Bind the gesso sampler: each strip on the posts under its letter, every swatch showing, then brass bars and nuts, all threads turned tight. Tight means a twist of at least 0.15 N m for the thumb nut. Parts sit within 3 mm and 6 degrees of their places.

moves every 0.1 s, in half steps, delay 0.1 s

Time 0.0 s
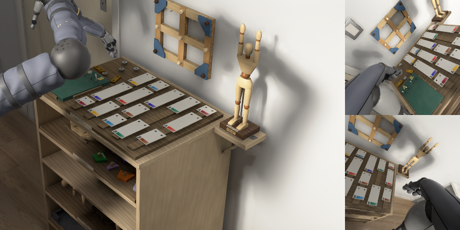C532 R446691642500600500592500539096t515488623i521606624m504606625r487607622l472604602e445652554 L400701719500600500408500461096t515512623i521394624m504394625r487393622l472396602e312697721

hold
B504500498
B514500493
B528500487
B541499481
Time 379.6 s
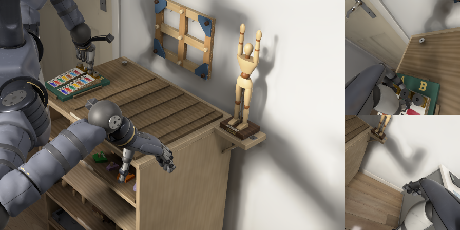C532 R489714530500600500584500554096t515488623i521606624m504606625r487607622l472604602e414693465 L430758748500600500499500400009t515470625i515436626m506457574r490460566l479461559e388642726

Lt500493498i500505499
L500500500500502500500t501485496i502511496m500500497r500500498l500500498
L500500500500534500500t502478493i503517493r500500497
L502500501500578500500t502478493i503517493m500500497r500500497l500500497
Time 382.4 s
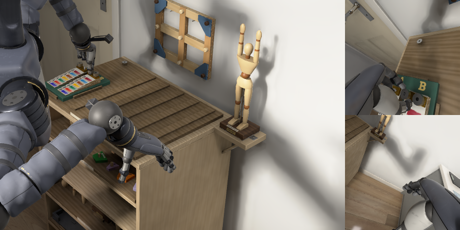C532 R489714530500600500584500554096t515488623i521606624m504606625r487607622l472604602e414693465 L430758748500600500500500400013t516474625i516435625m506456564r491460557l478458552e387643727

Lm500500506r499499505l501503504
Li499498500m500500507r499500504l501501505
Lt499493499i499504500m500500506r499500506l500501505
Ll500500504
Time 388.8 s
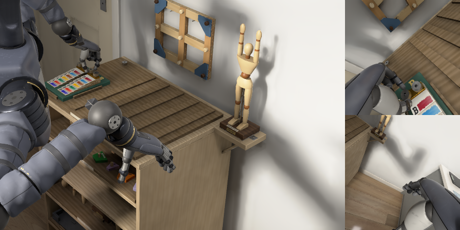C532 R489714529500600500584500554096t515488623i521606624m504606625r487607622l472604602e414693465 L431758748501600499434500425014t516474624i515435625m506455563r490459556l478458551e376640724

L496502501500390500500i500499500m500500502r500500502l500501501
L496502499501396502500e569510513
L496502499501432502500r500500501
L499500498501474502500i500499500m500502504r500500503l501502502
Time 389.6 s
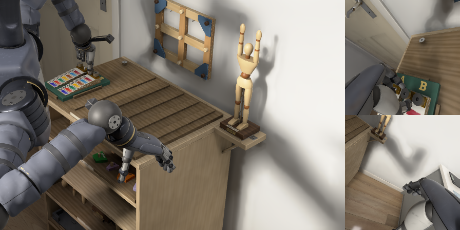C532 R489714530500600500584500554096t515488623i521606624m504606625r487607622l472604602e414693465 L430759748500600500500500400013t515474624i515432626m506458570r490461563l478461557e390642726

Lr500500502l500500502
L501500502m500499502r500500502
Lr500500502
Ll501500501
Lm500499501r500499501
hold
Lt500495500i500505500m500499502
hold
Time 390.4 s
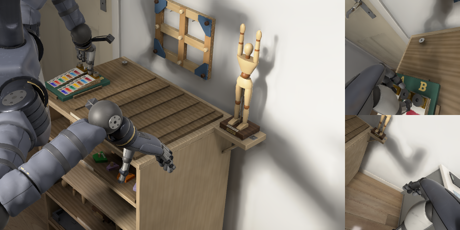C532 R489714530500600500584500554096t515488623i521606624m504606625r487607622l472604602e414693465 L430759748500600500500500400014t515474624i515432626m506457573r490460566l479461560e390642726

Lt500495500i500506500
L500500500500502500500t500501500i500506500
Lt501495499i501505499m500500499
Lt501487496i502512496m500500497r500500497l500500498
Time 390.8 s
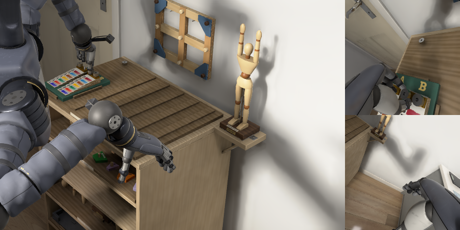C532 R489714530500600500584500554096t515488623i521606624m504606625r487607622l472604602e414693465 L430759748500600500499500400010t515472625i515438626m506457574r490460566l479461560e390642726

L500500500500522500500t502479493i503518492
L501500502499564498500t502479493m500500497r500500497l500500497e466488489
L502498501499598498500m500500497r500500497
L502498501500610500500i503516494m500500497r500500497l501500498
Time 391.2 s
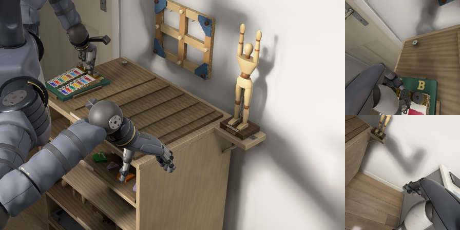C532 R489714530500600500584500554096t515488623i521606624m504606625r487607622l472604602e414693465 L431759748500600500468500405007t515470624i516440625m507456571r490460563l479461557e383640724

L502498501500608500500m500500497r500500497l501499498
L502498499502604499500m500500497r500500497l500499498
L500500500502602499500
L500500500500604500500m500500497r500499497l500500498
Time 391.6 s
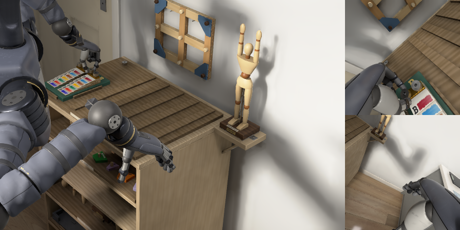C532 R489714530500600500584500554096t515488623i521606624m504606625r487607622l472604602e414693465 L431759748500600500409500458007t515470624i516439625m507456567r490460559l479460554e362648724

L500500500500594500500
L501498502500556500500m500500497l500499498
hold
Lt501482494i503518493m500499498r499499499l500499499
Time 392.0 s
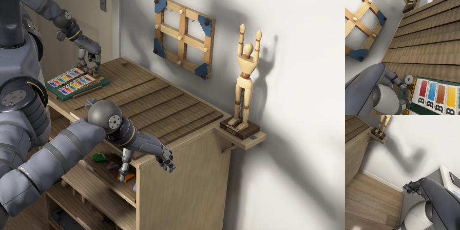C532 R489714530500600500584500554096t515488623i521606624m504606625r487607622l472604602e414693465 L431759748500600500401500511007t516469624i516438625m507456564r491459557l478459552e354659726

hold
hold
Lt500483495i502517494r500499500
L500498500500492500500t500492498i500508498
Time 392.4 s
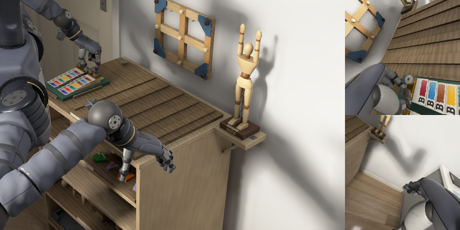C532 R489714530500600500584500554096t515488623i521606624m504606625r487607622l472604602e414693465 L431759748500600500401500511007t516469624i517439625m507455562r490458556l478458551e354659726

L500500500500452500500t500501500i500499500r500501500
L500500500500412500500t500502500i500498500r500501500
L500498500499394498500t500502500i500497500
L502498499499390498500t501502500i500498500
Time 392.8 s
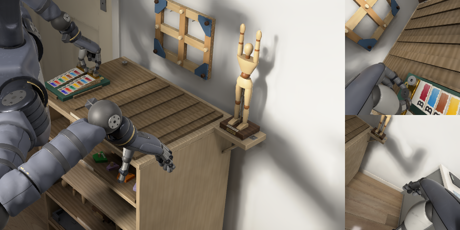C532 R488714530500600500584500554096t515488623i521606624m504606625r487607622l472604602e414693465 L431759749500600500406500467011t516472624i517436626m507455562r490459556l478458551e364646724

L502500499500388500500
L498502501501388502500
L496502501501390502500
L498502499501398502500
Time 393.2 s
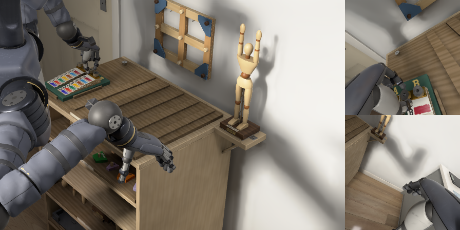C532 R489714530500600500584500554096t515488623i521606624m504606625r487607622l472604602e414693465 L431759749500600500462500407014t516474624i517434626m507455562r490459556l478458551e385640725

L498502499500436500500
L498502499500478500500t499500500i499499500m500501504r500501502l501502502
Lm500501506r500501506l501502503
L500498500i499499500m500500507r500500505l500502506
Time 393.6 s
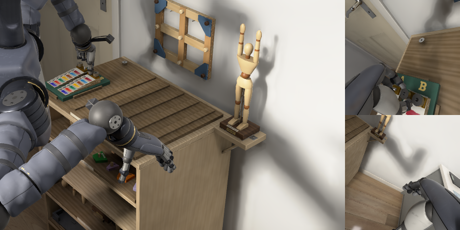C532 R489714530500600500584500554096t515488623i521606624m504606625r487607622l472604602e414693465 L430759748500600500500500400014t516474624i516434626m507456566r490460559l479460553e389642727

Lt499496500i499504500m499500508r500500507l500501506
Lt500495500i500505500r500500505
Lt499495500i500506500
Lt500499500i500502500m500500501
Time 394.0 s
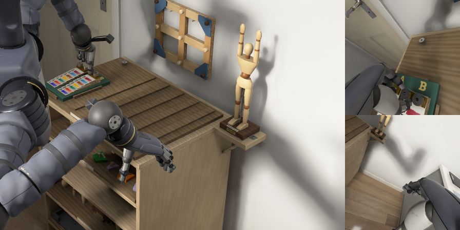C532 R489714530500600500584500554096t515488623i521606624m504606625r487607622l472604602e414693465 L430759748500600500500500400010t515471625i515437626m506456573r490460565l478461559e389642726

L500500500500502500500t501492497i501509497m500500499r500500499l500500499
Lt502484495i503515494m500500497r500500497l501500497
L501500502500510500500t502480493i503519492
L502500501500546500500i503518493m500500497r500500497l501499497e481486491
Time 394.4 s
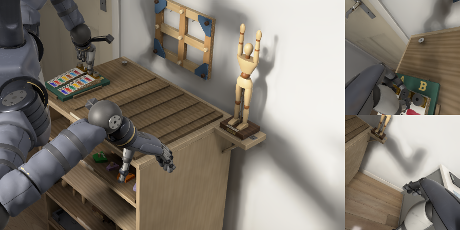C532 R489714530500600500584500554096t515488623i521606624m504606625r487607622l472604602e414693465 L430759748500600500496500400007t515470624i516439625m506456571r490460563l479461557e388642726

L502498501500588500500t502480494m500500497r500500497
L502498501500606500500m500500497l500499498
L502498501499610498500t502479493m500500497r500500497l500500498
L502498499499608498500
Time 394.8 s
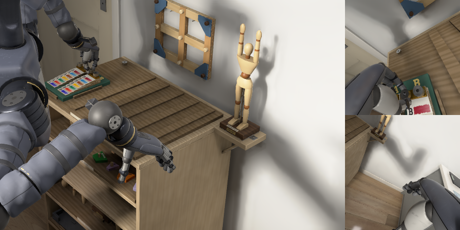C532 R489714530500600500584500554096t515488623i521606624m504606625r487607622l472604602e414693465 L431759748500600499431500428008t515470624i516440625m506456568r490460560l479460554e374642724

L500500500502606499500m500500497r500499497l500499498
L500500500502606499500
L502500499500604500500m500500497l500499498
L500500500500568500500r499499499
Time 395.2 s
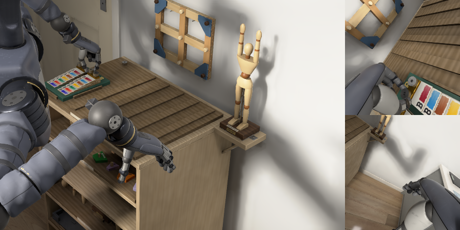C532 R489714529500600500584500554096t515488623i521606624m504606625r487607622l472604602e414693465 L431759748500600500400500499007t516469624i516439625m506456565r490459557l478459552e355656725

L500498500500526500500
L502498499t501481494i503519493m500499499r500499499l500499499
hold
hold
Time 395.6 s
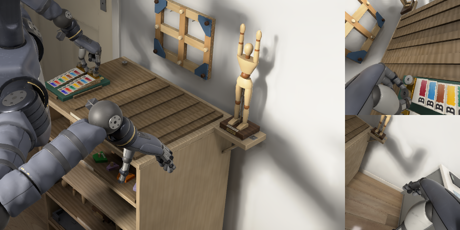C532 R489714529500600500584500554096t515488623i521606624m504606625r487607622l472604602e414693465 L431759748500600501401500511008t516469624i516439625m506455563r490458556l478458551e354659726

hold
Lt500489497i501511497
L500500500500492500500t500499500i500501500
L500500500500452500500t500501500i500499500
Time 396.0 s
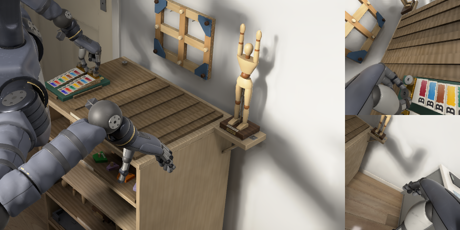C532 R489714530500600500584500554096t515488623i521606624m504606625r487607622l472604602e414693465 L431759748500600500400500508009t516470624i515438625m506455563r490458556l478458551e355658726

L501500502500412500500t500502500i500498500
L500498500500394500500t500503500i500497500
L502498499499390498500
L502500499500388500500
